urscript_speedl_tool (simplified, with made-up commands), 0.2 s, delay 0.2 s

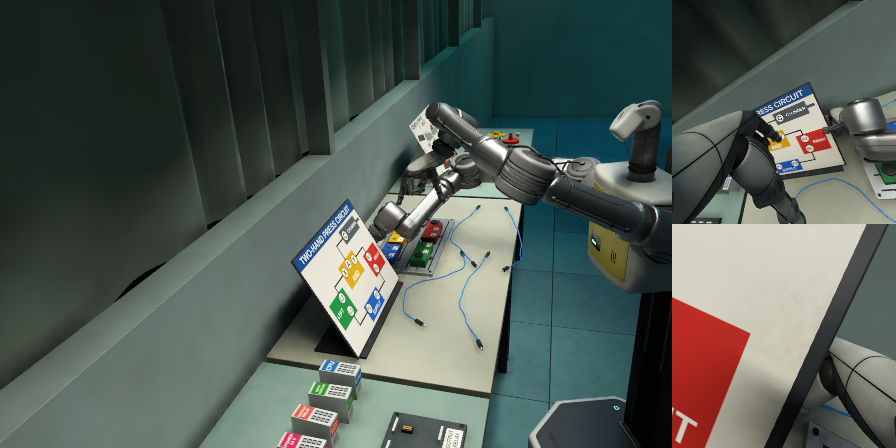R -12 896 1639, -11 95 -29, -96 -2 28, 0, tips 18 39 122, 19 62 124, 7 47 78, -11 43 69. L 189 590 1502, 0 100 0, 100 0 2, 73, tips 9 10 133, 17 -111 135, 7 -47 80, -11 -44 71. Base. Camera 899, -3 40 92, 100 8 0

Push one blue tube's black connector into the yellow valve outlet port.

right: speedl(in_tool([0.002, 0.000, -0.015, 0.00, 0.00, 0.00]), a=5)
right: rq_move(255)
right: set_thumb([0.000, 0.000, 0.000])
right: set_index([0.000, 0.000, 0.000])
right: set_middle([0.000, 0.000, 0.000])
right: set_ring([0.000, 0.000, 0.000])
left: speedl(in_tool([0.000, 0.000, 0.000, 0.00, 0.00, 0.00]), a=5)
left: rq_move(76)
left: set_thumb([0.000, 0.000, 0.000])
left: set_index([0.000, 0.000, 0.000])
left: set_middle([0.000, 0.000, 0.000])
left: set_ring([0.000, 0.000, 0.000])
set_base([0.000, 0.000, 0.00])
